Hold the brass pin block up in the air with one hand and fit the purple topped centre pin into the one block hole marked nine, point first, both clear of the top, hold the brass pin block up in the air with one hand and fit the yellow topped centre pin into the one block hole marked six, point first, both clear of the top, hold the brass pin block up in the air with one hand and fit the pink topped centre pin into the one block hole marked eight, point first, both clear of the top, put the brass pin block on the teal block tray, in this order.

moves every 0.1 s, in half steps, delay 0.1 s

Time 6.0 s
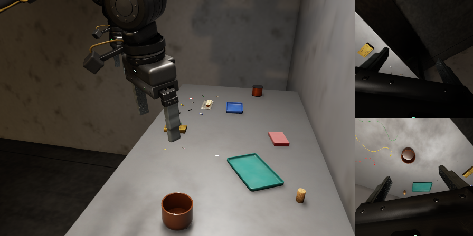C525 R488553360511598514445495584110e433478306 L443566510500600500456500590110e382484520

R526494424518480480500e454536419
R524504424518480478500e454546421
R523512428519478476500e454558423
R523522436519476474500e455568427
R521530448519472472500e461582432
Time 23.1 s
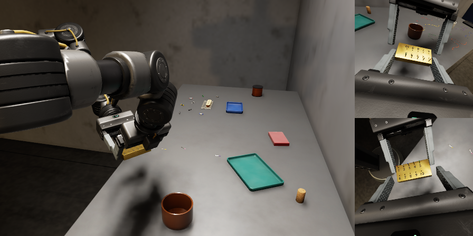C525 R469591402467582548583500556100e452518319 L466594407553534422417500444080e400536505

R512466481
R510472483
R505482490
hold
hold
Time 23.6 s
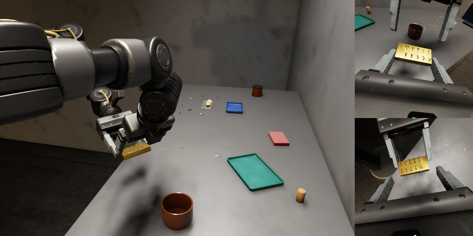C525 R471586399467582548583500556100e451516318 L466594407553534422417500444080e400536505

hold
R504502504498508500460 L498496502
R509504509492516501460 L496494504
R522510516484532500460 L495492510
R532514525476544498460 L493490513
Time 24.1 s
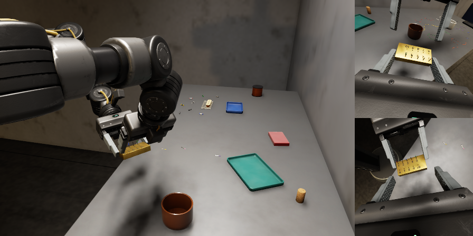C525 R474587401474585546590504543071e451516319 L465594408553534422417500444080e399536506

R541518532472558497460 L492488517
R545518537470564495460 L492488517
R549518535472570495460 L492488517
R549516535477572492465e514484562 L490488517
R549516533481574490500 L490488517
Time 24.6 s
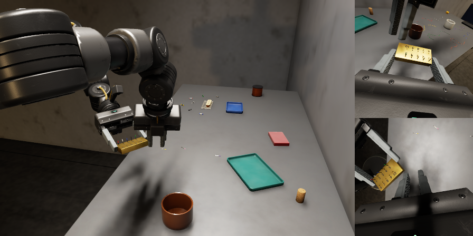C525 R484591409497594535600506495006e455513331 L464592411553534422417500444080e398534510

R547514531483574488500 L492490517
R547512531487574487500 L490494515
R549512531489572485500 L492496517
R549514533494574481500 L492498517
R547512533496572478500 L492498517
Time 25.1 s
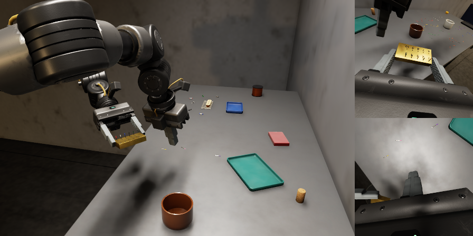C525 R497595417526595517574491433000e458513348 L462591416553534422417500444080e396532514

R547512531500574476500 L490500517
R547508531505572474500 L490502517
R547510531509572473500e499512590 L490504517
R545508531509570469500 L492506517
R543508529513568467500 L492506517
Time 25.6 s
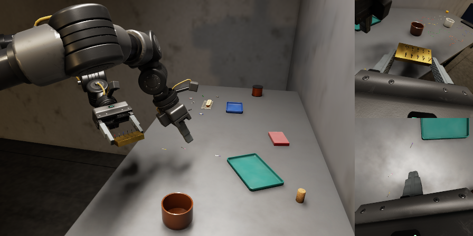C525 R507597424549587500527485405000e459516369 L460592419553534422417500444080e394533517

R541506530516564465500 L490506517
R539506528518558466500 L490506515e492516517
R534504524515552467500 L493506513e492520517
R524504517513540473500 L495504510e492516515
R515502512508524481500 L495502506e495508510
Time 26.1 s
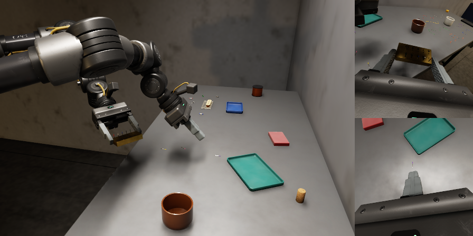C525 R516599430566573484479497402000e456523389 L458594423553534422417500444080e392536521

R506500505505512490500 Le497508506
R502498500 L498498500
hold
hold
hold
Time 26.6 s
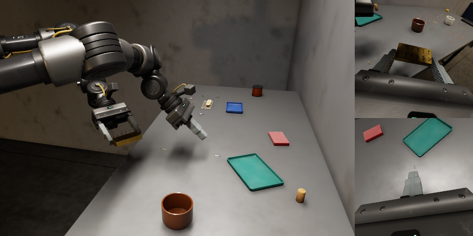C525 R517599431568571482474500404000e455525391 L458594423553534422417500444080e392537522

R504504498500500500510
R511508495500500500509
R525520492
R535530489
R543540488
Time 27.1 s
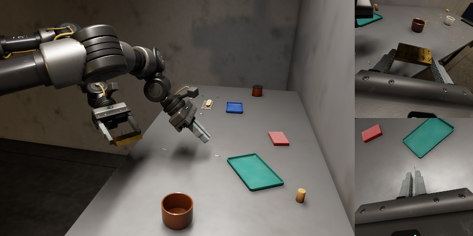C525 R521602430568571482474500404008e456528391 L458594423553534422417500444080e392537522

R544542486
R537536490
R529528491
R517518496
R506510497
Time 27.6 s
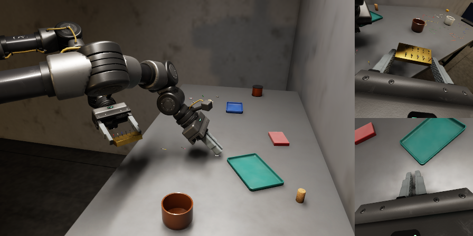C525 R530611427568571482474500404008e456535392 L458594423553534422417500444080e392537522

hold
R500500500
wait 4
R498500500
R498502500
R500504500
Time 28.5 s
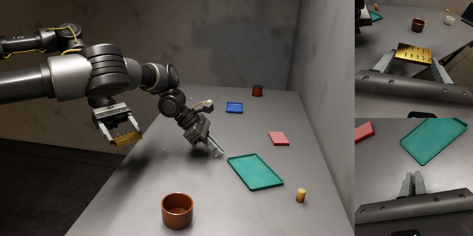C525 R530612427568571482474500403008e456536392 L458594423553534422417500444080e392537522

R500504500
hold
R498502500
R498502500
R498504500
R498498500
hold
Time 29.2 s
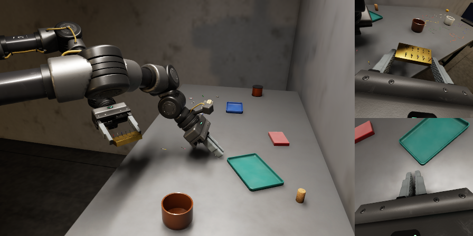C525 R530612427568571482474500403008e456536392 L458594423553534422417500444080e392537522

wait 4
R500500500
hold
hold
hold
R500500500500498500497
hold
hold
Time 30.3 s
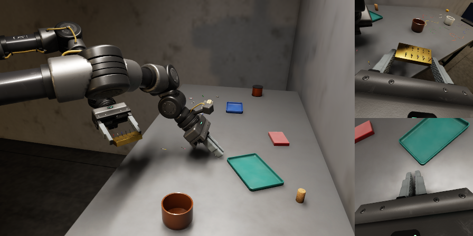C525 R530612427568571482474500403007e456536392 L458594423553534422417500444080e392537522

hold
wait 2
R496496498
R490492495500498500500
R477488486500492500500
R462486476500484500500
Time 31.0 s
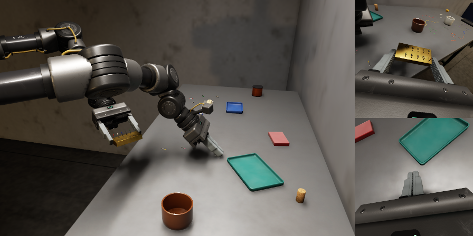C525 R529612427568571483475500403001e457534389 L458594423553534422417500444080e392537522

R444488460500476500500
R428492453500468500500
R419496448500466500500
R417498447500464500500e507468388
R415500445500464500500e503476394
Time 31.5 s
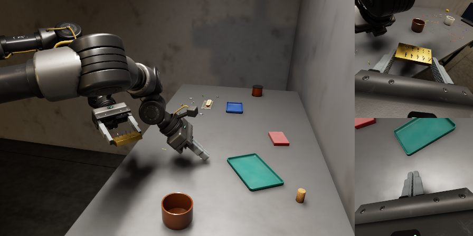C525 R512610416571571501501500400001e461525364 L458594423552534422417500444080e392537522

R415500445500464500500e497484389
R413500445500464502500e494512377
R413500445500464502500e489524372
R417500445500464500500e479524369
R417500445500464500500
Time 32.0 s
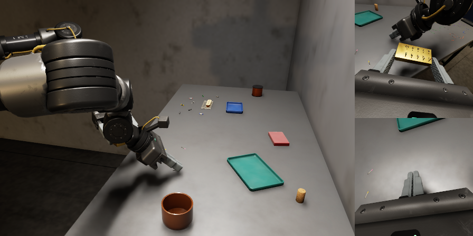C525 R494609404568571520527500404001e460527336 L458594423553534422417500444080e392537522

R415500445500464500500
R417500447500464500500
R428504455500470500500
R443506464500476500500
R464508478500484500500
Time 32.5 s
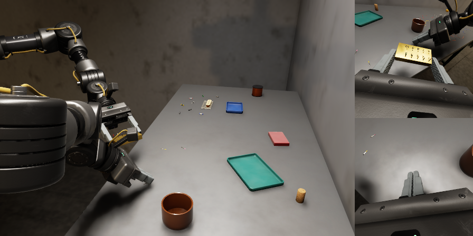C525 R474610391560571538554500416001e448535307 L458594423553534422417500444080e392537522

R481510490500490500500
R492508497
R498506500
R498504500
hold
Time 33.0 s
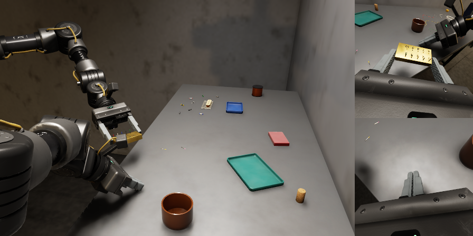C525 R471612390558571541557500418001e445538302 L458594423553534422417500444080e392537522

hold
hold
R500498500500500500508
hold
hold
R498500500
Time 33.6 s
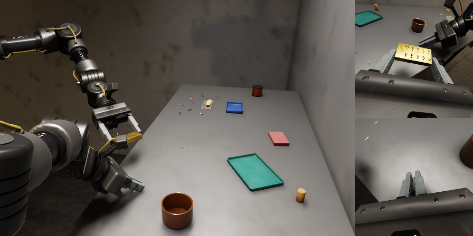C525 R471612390558571541557500418008e445538302 L458594423553534422417500444080e392537522

R498496500
R498490500
R500480500
R500470500
R500470500
R498482500
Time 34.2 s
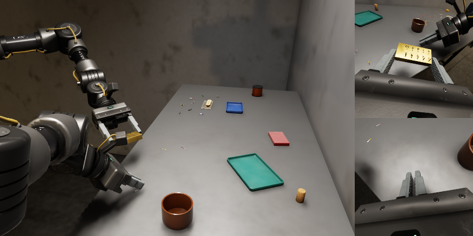C525 R471608390558571541557500418008e445535302 L458594423553534422417500444080e392537522

hold
hold
hold
R500498502495500506500
R500494502490500515500e517458532
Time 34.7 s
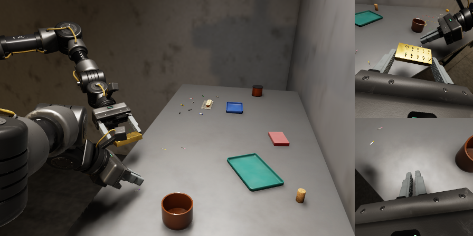C525 R471607390557572540557500418008e446534303 L458594423553534422417500444080e392537522

R498490502481500528500
R496490498472500541500
R494492495463500552500
R493492493458500558500
R491494493458500556500e526444597
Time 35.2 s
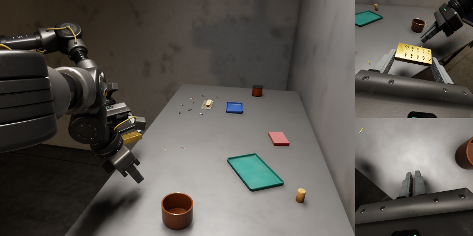C525 R471605389529594521558500418008e451518318 L458594423553534422417500444080e392537522

R489498493463500552500e523458591
R490498495472500539500
R492500497483502526500
R496500498491502513500
hold
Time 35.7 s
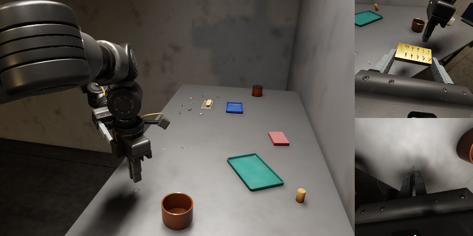C525 R469605388500600500557500418008e455513333 L458594423553534422417500444080e392537522

hold
hold
R498502502
R498506502
R498510500
R500512500
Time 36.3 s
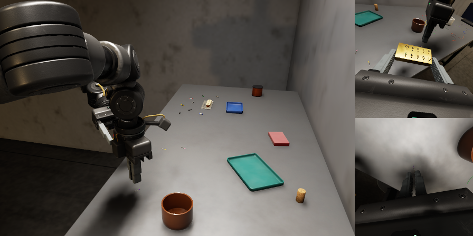C525 R469606388500600500557500418008e456513333 L458594423553534422417500444080e392537522

R500514500
R500512500
R500512500
R500512500
R498512500
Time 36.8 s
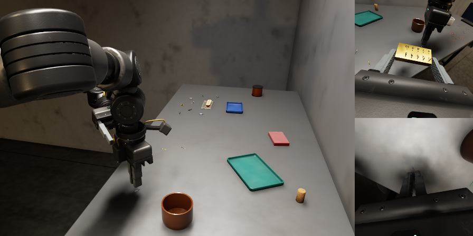C525 R469609388500600500557500418008e456515334 L458594423553534422417500444080e392537522

R498512500
R498512500
R500512500
R500512502
R500512502
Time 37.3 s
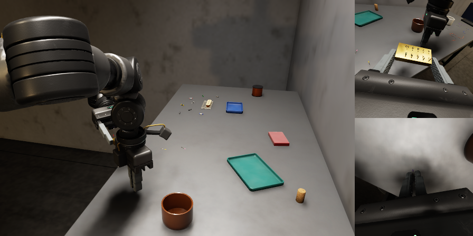C525 R469612388500600500557500418008e457517334 L458594423553534422417500444080e392537522

R498510500
R498508500
hold
R500504500
hold
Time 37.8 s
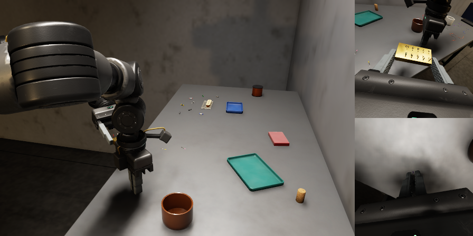C525 R469614388500600500557500418008e457518334 L458594423553534422417500444080e392537522

R500504500
R500500500
hold
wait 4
R498500500500500500503
R498500500500502500503
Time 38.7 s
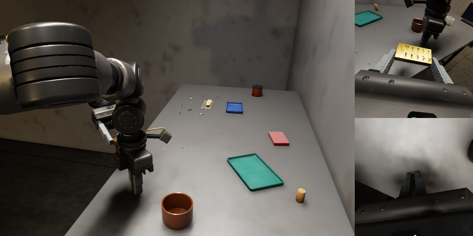C525 R469614388500600500557500418010e457519334 L458594423553534422417500444080e392537522

R498500500500502500496
hold
hold
R500500500
R500500500500504500500
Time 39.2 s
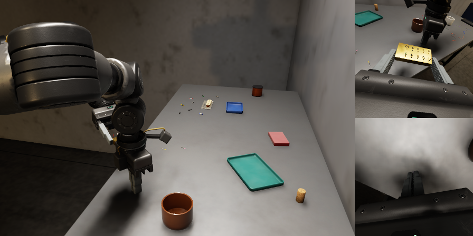C525 R469614388500600500556500417002e457519334 L458594423553534422417500444080e392537522

R500500500500516500500
R500500500500536500500
R500500500500564500500
R498500498500586500500
R498500500500598500500e500506496
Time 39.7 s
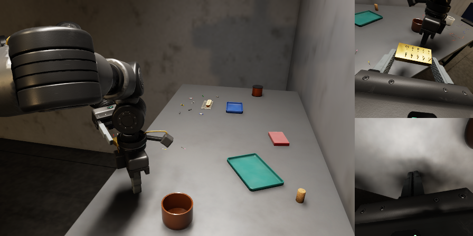C525 R469614388500600500522500402002e458520334 L458594423553534422417500444080e392537522

R498500500500602500500
R498500500498604500500
R500500500498606500500
R500500500500606500500e500504496
R500500498500604500500
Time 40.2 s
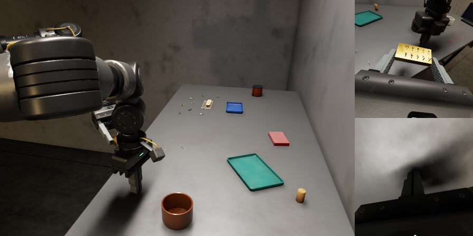C525 R469614388500600500440500420002e458522333 L458594423553534422417500444080e392537522

R498500500500604500500
R498500500500604500500
R500500500500604500500e500498500
R500500500500604500500e498486502
R500500500500604500500
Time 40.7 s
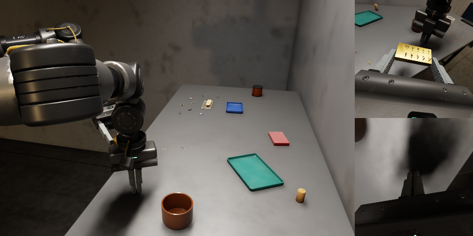C525 R469614388500600500400500494002e458522333 L458594423553534422417500444080e392537522

R498500500500594500500
R498500500500572500500
R500496500500546500500
R500484500500524500500
R500474500
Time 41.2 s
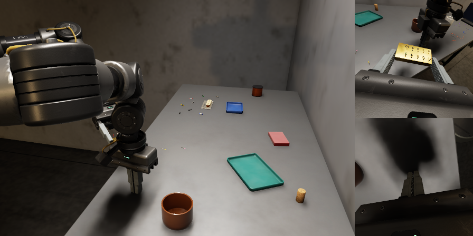C525 R469613388500600500411500546002e458523332 L458594423553534422417500444080e392537522

R498478502
hold
hold
R500500500
hold
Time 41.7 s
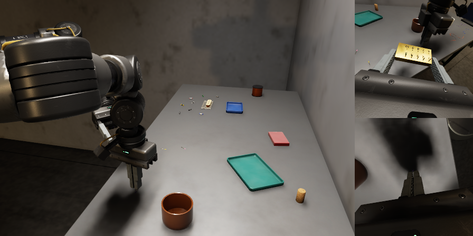C525 R469611388500600500412500547002e457521332 L458594423553534422417500444080e392537522

hold
R498496500502492498495e497490494
R498492498504482496500
R498484496509468493500
R497478494511454491500
R497472494516440485500
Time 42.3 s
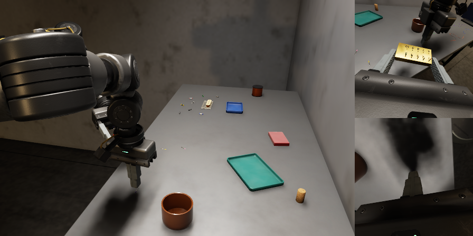C525 R469608388503600505404502529000e456520327 L458594423553534422417500444080e392537522

R497470494516432483500
R495470493516430480500
R495470493514430477500e470500437
R495472493513430475500e470504441
R497474494511430473500e468508438
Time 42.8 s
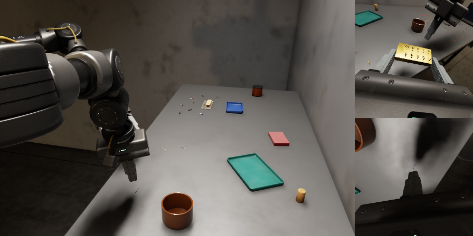C525 R468601386512597522405518474000e449520313 L458594423553534422417500444080e392537522

R495478493511432469500e466516440
R495480491509434467500
R495482491508434465500
R495486491506434464500
R495490493506436460500
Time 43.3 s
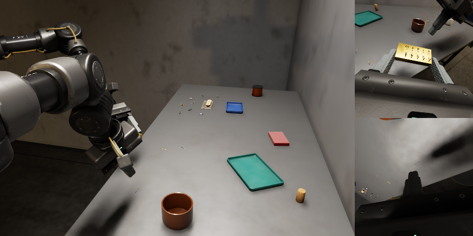C525 R467596384522589540446545429000e441525298 L458594423553534422417500444080e392537522

R495494491504438458500
R495496491504438456500
R495498491503440454500
R495504491501442452500
R493508489499444450500
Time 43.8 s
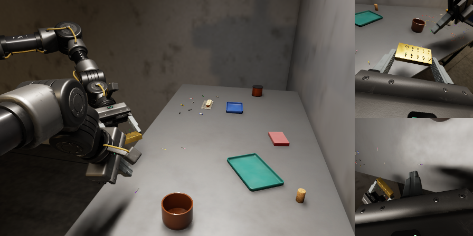C525 R466596382529579554500556417000e430535286 L458594423553534422417500444080e392537522

R493510489499446448500
R493512489497448445500
R491516489498448443500
R493518487496450443500
R493520485496454441500
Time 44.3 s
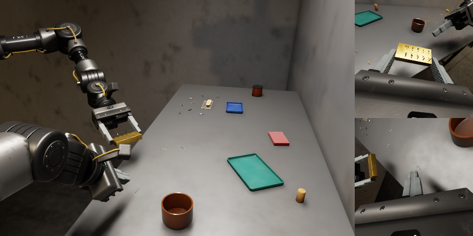C525 R464600380535566566557541429000e418543276 L458594423553534422417500444080e392537522

R493520487494456439500
R491520487494460441500
R493516489495466447500
R495514491496476459500
R497508494497484474500
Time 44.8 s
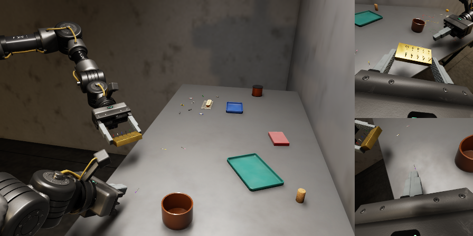C525 R463604377540552575586506450000e409546271 L458594423553534422417500444080e392537522

R496504498497492486500
hold
hold
hold
R503504508500498500510
R508508519500496500509
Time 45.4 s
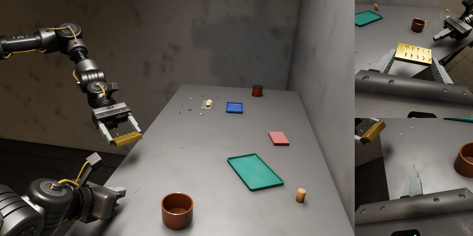C525 R463605377541550576588500453000e408546271 L458594423553534422417500444080e392537522

R518516536500492500500
R525520547500490500500
R527524549500490500500
R522524540500492500500
R512518525
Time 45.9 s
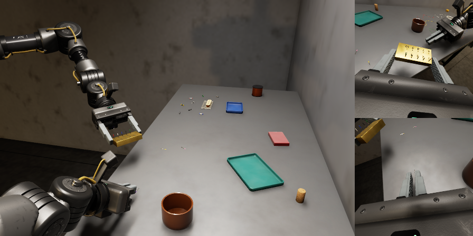C525 R468609386536550579591500459008e423545280 L458594423553534422417500444080e392537522

R503512512
R500504504
hold
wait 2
R500500500
R500502500
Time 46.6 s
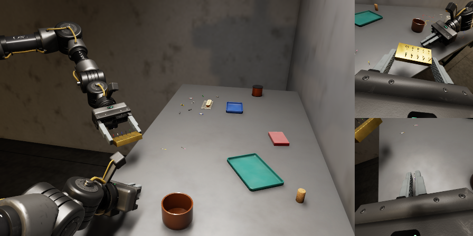C525 R469611388535550579592500460008e425546281 L458594423553534422417500444080e392537522

hold
R498504500
hold
R498500500
hold
hold
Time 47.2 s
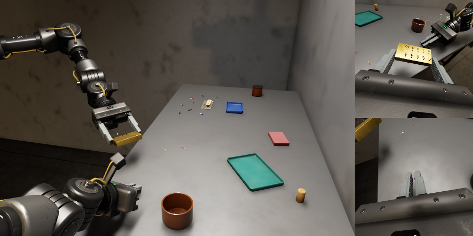C525 R469612388535550579592500460008e425546282 L458594423553534422417500444080e392537522

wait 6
R498500500500500500497
hold
hold
hold
hold
hold
